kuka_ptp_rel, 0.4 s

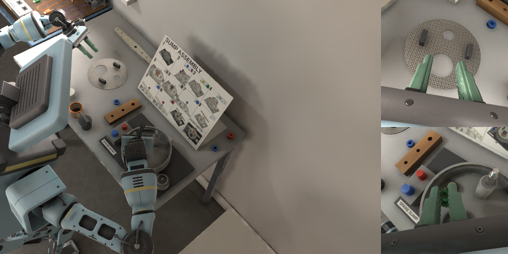R joints 112 72 -72 131 -94 53 12, 483 -200 984, 48 56 -68, 76 -65 0, 13. L joints 91 58 -47 88 -73 70 -46, 606 293 938, 30 -69 -66, -91 -41 0, 35. Torso joints 353. Base. Camera 19 -796 2271, 43 32 -84, 74 -67 12

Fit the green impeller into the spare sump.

R: PTP_REL {A1 -2.99, A2 15.14, A3 1.49, A4 2.77, A5 -1.50, A6 -2.16, A7 3.57}
R: GRIP(0.0)
L: PTP_REL {A1 -0.39, A2 -0.06, A3 -0.12, A4 -0.14, A5 -0.02, A6 -0.23, A7 -0.27}
SET_torso({t1 2.8})
